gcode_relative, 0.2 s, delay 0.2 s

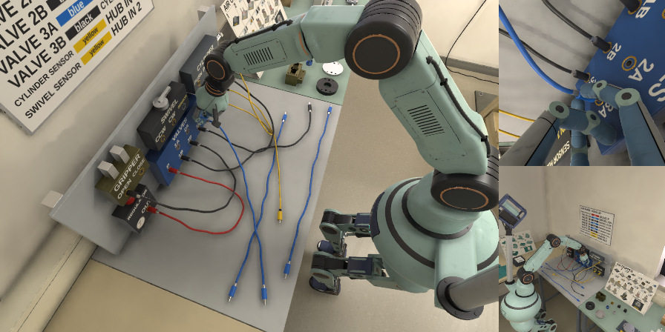R 633 -66 109, 32 0 -95, 95 0 32, 18, tips 0 28 101, 11 0 143, -11 1 143. Base. Camera 312 435 787, 17 -49 -86, -94 -34 1

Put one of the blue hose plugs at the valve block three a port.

G91 G1 X3.9 Y0.0 Z0.2 A-0.1 B-2.1 C0.0 S2.8
